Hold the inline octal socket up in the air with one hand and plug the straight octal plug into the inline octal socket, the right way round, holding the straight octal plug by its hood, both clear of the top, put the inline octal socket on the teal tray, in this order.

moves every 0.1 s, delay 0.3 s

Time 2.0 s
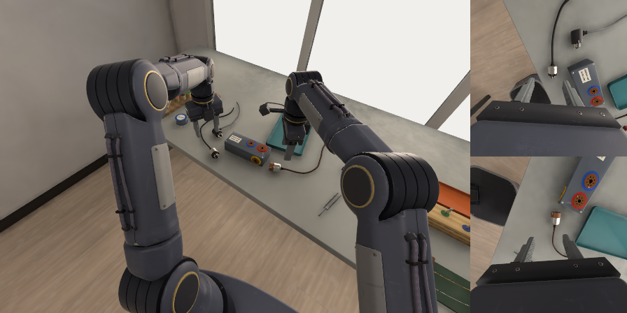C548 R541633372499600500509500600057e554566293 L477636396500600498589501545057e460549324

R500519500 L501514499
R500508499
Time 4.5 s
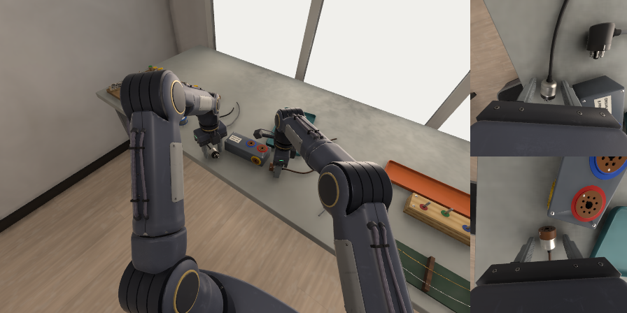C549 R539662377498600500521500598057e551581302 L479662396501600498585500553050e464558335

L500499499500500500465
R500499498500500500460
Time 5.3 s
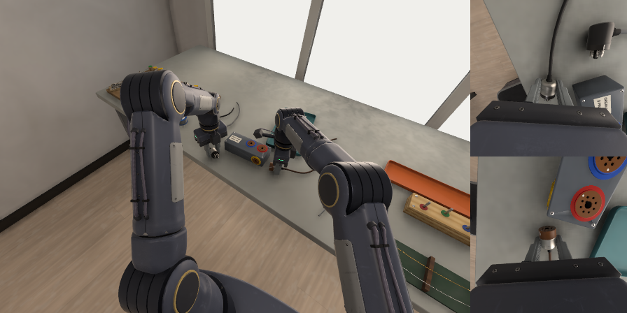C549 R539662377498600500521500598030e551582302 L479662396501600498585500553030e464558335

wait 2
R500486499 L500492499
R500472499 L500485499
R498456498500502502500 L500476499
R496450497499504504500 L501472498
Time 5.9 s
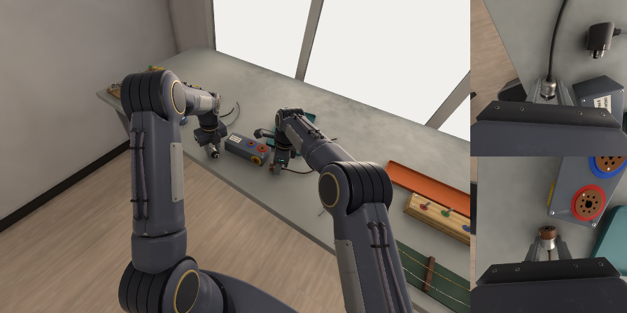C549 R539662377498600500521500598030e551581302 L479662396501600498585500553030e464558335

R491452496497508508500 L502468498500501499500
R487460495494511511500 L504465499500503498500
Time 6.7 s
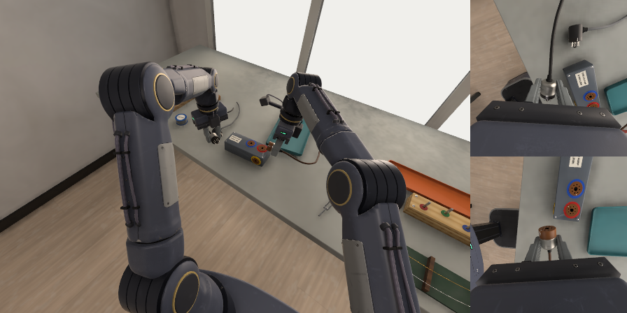C549 R533635375479597493538515591030e554578300 L482641396506600498588496547030e461551327

R485495495494513513500 L513490499501510493500
R486494495494513513500 L512492498501510493500
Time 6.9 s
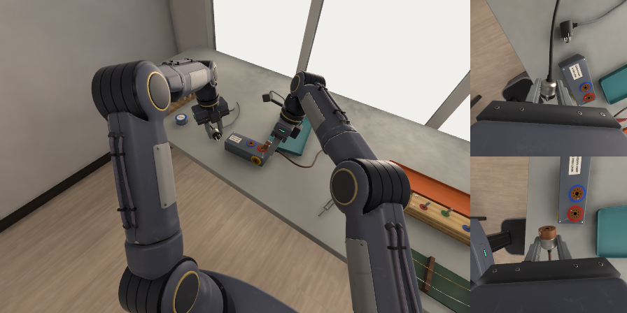C549 R530634374469595492545522586030e556578300 L484636396511599498591491541030e460550326

R485494495494514514500 L513493498501510492500
R485494496494514514500 L512494498501510492500
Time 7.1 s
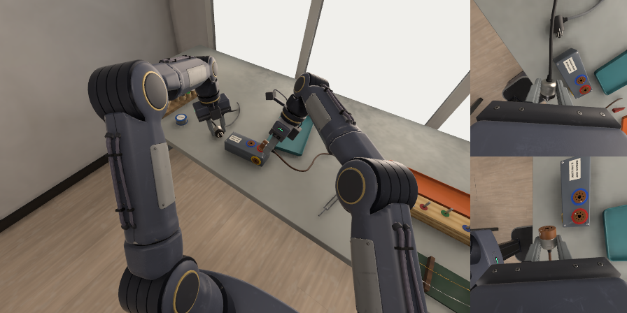C549 R526633373459591491551531580030e558577300 L487634396515599497593487534030e459550326

R486494496494513513500 L512494498501510493500
R486494496494513513500 L513494498501511493500
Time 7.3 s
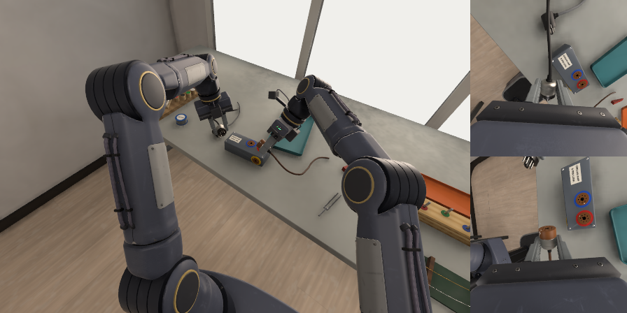C549 R524632373450586492555539574030e561576299 L489632396520598496594482528030e458550326

R486494496494514513500 L513495498501511493500
R486494496494514514500 L513495498501510492500
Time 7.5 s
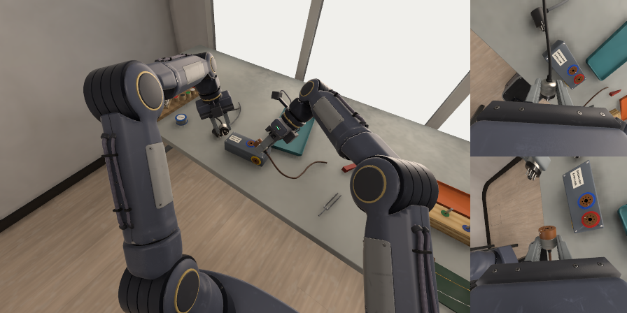C549 R520631372441581493558547567030e563575298 L492631396525597495595476521030e457550326

R486493497494514514500 L513494497500510492500
R487494497494513514500 L512494497500510493500
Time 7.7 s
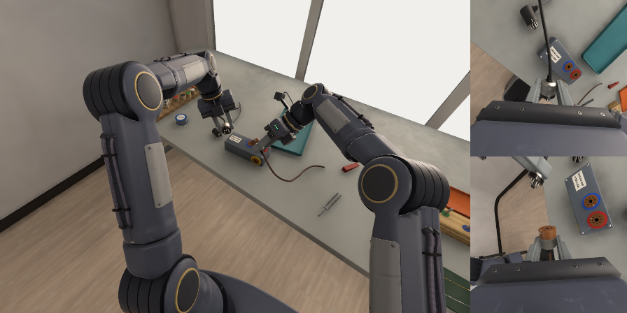C549 R517630372434575496559555559030e566573297 L494630396529595494595472513030e456551327

R487493497494513513500 L512494498501511493500
R487494497494514513500 L513494498501511493500
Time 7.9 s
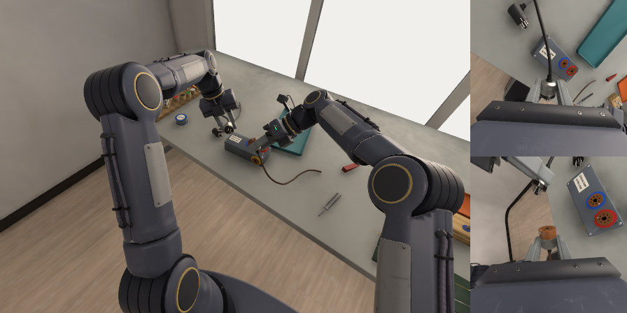C549 R514629371427568500559563550030e569571295 L497629396534594492594467506030e456552328

R487493497494514513500 L512495497501510493500
R488494497494513513500 L512494497501510493500
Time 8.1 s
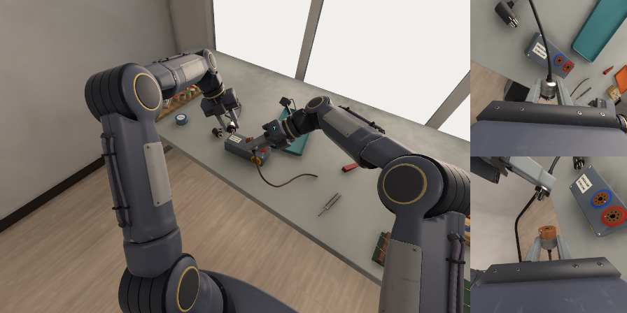C549 R511628371421561504556571542030e571570294 L499628395538592489592462500030e455553329

R488493498494513514500e517502496 L512494497501510492500
R488493498494513514500 L512494497501510493500
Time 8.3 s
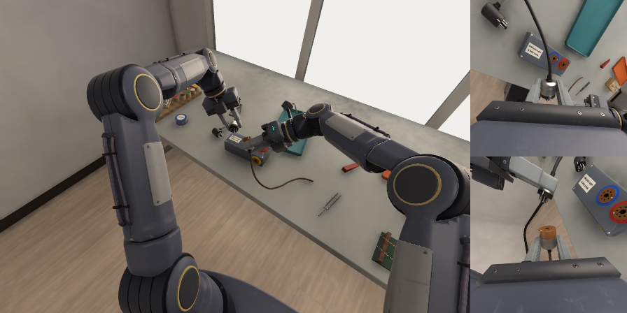C549 R509627371416553510553578533030e574569293 L502627395542590487590457492030e455554330

R488494498494514513500 L512495497500510493500
R488494497494514513500 L513494497501511493500
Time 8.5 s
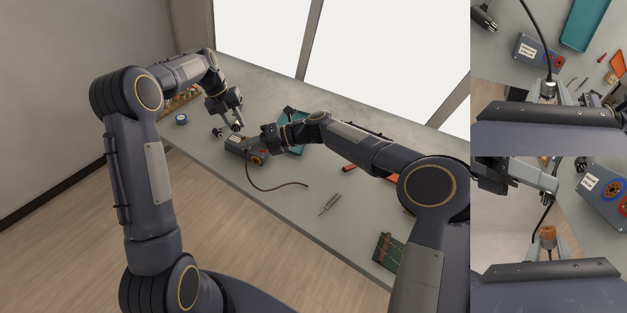C549 R506626370413546515549584525030e577568291 L504626395545588484587453486030e455555331

R489494497494514513500 L511494497501510493500
R490493498494513514500 L510494495501509493500
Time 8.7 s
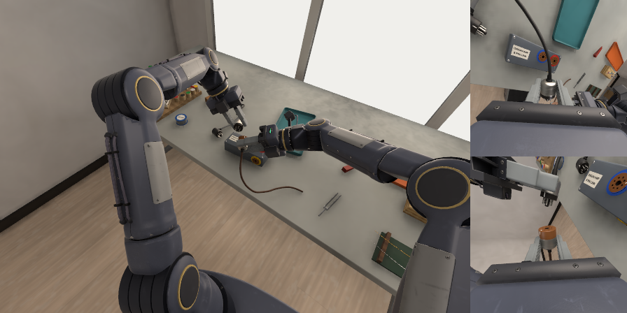C549 R503625370410538522542589517030e580569290 L506626394548586481583449480030e454557332

R490493500494513513500 L507495492500508494500
R493495503495511512500 L503496489500507495500
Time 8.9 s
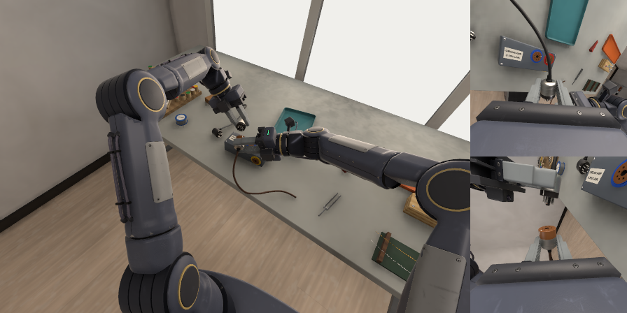C549 R501624370410531530535593509030e583569289 L509625394551583478579445473030e455559334

R499496508496508508500 L499497487500504497500
R505497513498505505500 L497498488501502498500
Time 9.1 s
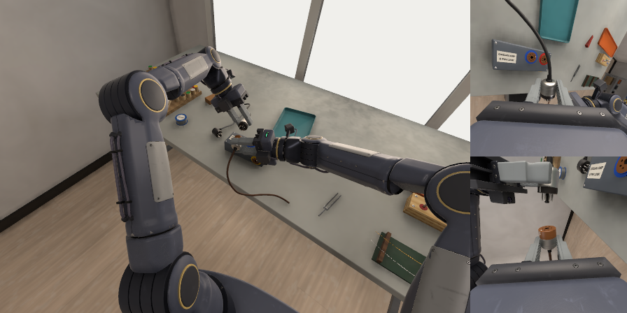C549 R498623370410524537526596502030e587571289 L511624394553581475574441468030e455560335

R504498509499503503500 L497498492
R502499503 L499498496500500500500
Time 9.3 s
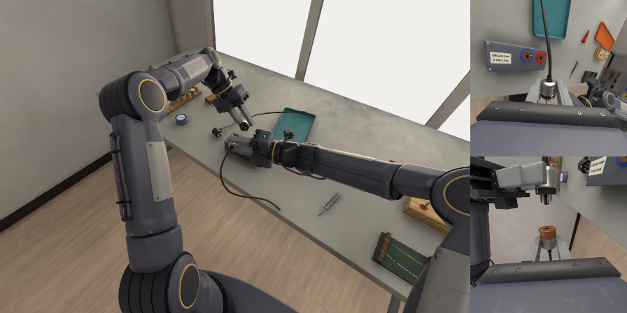C549 R497622371412518543518598496030e590574289 L512623392555579472570438464030e454560335

hold
hold
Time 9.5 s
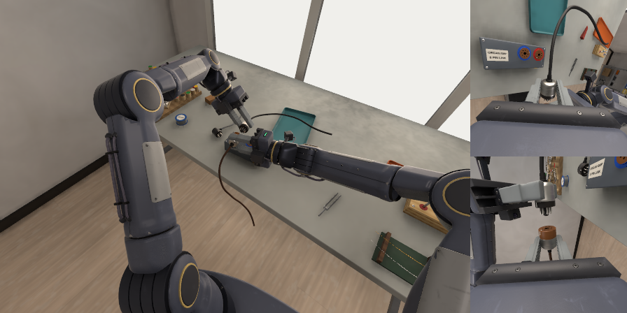C549 R497621373413516547514599493030e590576290 L511623389556578471569437463030e453559334

hold
hold
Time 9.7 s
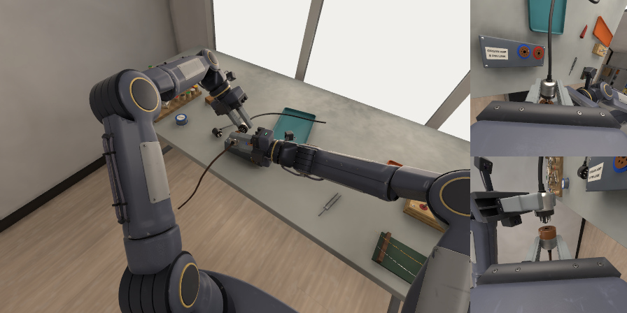C549 R498621375413515548512599492030e591577291 L511623389556578471568437463030e452558333

hold
hold
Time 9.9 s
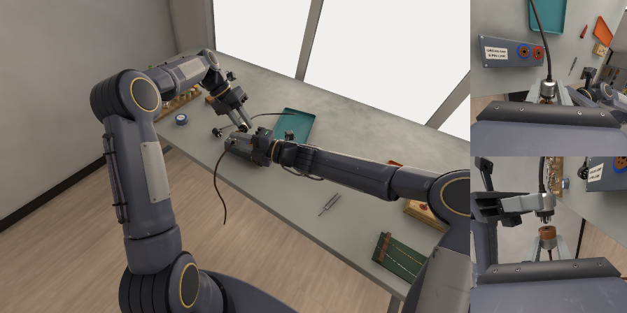C549 R498621375413515548513599492030e591577291 L511623389556578471569437463030e452558333

hold
hold
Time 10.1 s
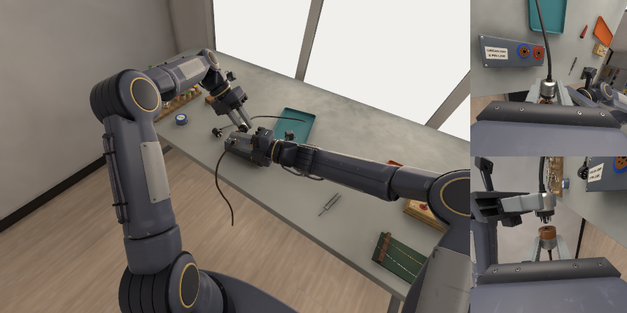C549 R498621375413515548513599492030e591576291 L511623389556578471569437463030e452558333

hold
hold
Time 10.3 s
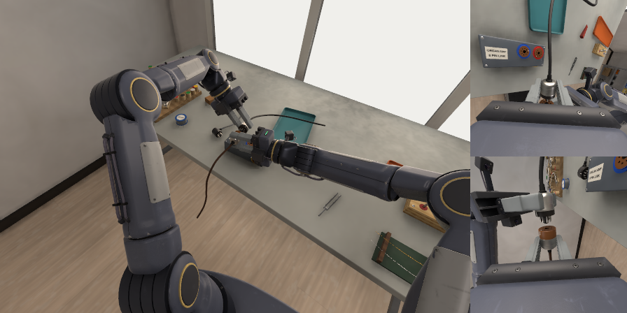C549 R498621375413515548513599493030e591576291 L511623389556578471569437463030e452558333

L499499497501501501500
L498500495
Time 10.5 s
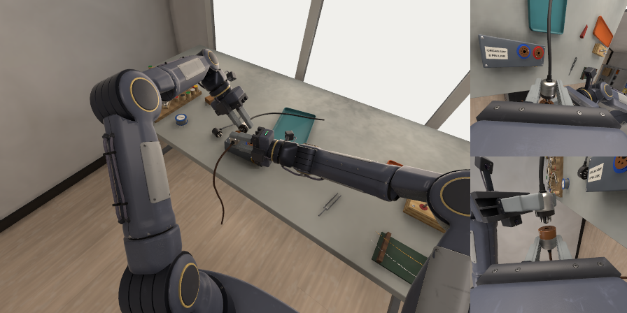C549 R498621375413515548513599493030e591576291 L511623389556578471569437463030e452558333

L498499495501502501500
L498499495
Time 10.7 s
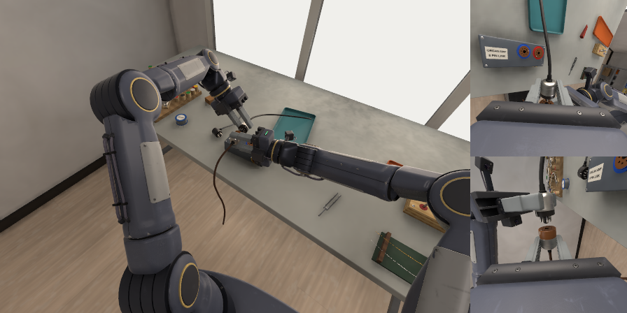C549 R498621375413515548513599493030e591576291 L511623389556578471569437463030e452558333

L498498495
L498499495
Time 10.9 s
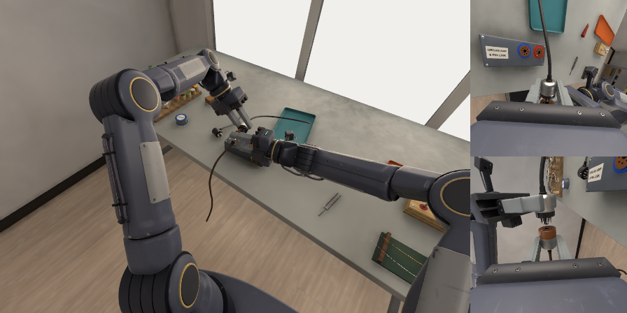C549 R498621375413515548513599493030e591576291 L510623388555579471569438462030e452558333

L498499495
R501499500 L498499494
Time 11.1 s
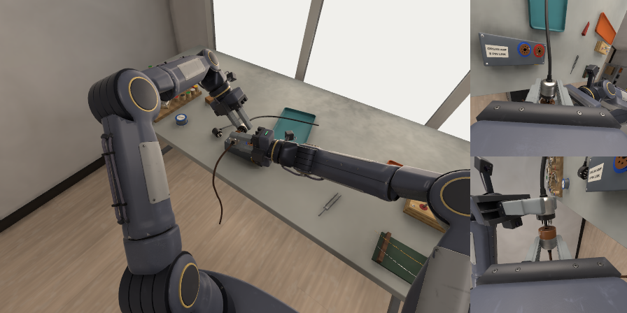C549 R498621375413515548513599493030e591576291 L510623387554579471569439461030e452557333

R502499502 L497499493499500500500
R503499502501502500500 L497499492499501501500
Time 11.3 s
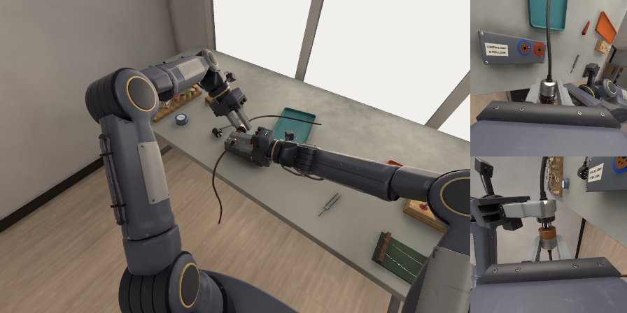C549 R498621375413515548513599493030e591576291 L509623387554579471569439461030e452557332

R504499504 L497499491
R505499505 L497499491
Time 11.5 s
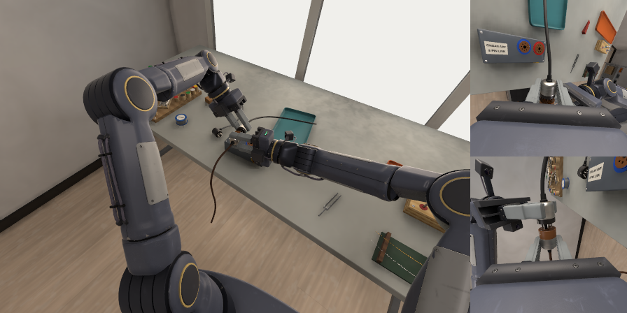C549 R498621375413515547513599492030e591576291 L509623386554579471569439461030e451556331

L497499492499498500500
R506500506500503499500 L497499492500497499500
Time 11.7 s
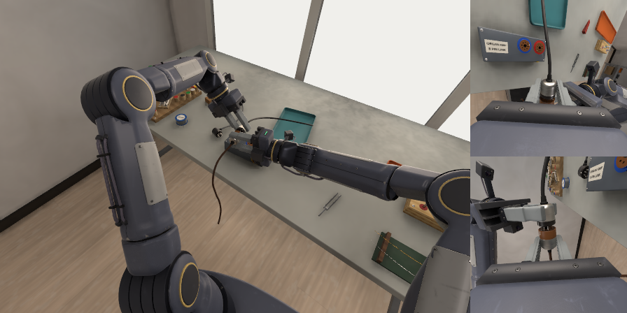C549 R498621375413515547513599493030e591577291 L508623385554579471569439461030e451556331

L499499492500503499500
R507499506 L500499491498510501500
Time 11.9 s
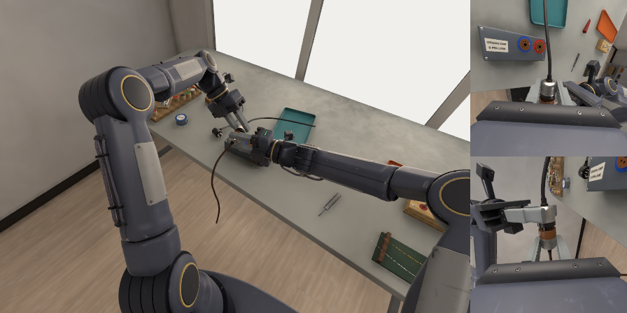C549 R497621375413514547512599493030e591577291 L508623385554579471569439461030e450555330

L500501491493507503500
L498502492491500505500
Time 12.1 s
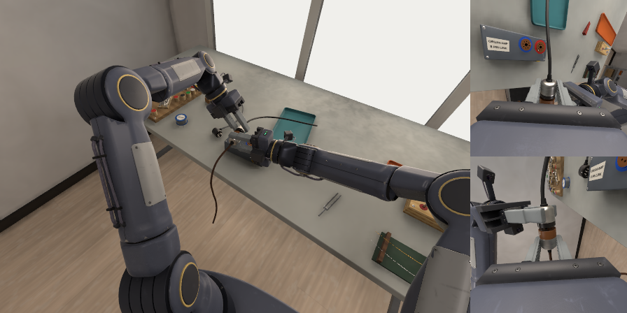C549 R497621374413514547513599493030e590577291 L508623385555579474570439462030e449554329

L497500493496495502500
L497498494503495498500
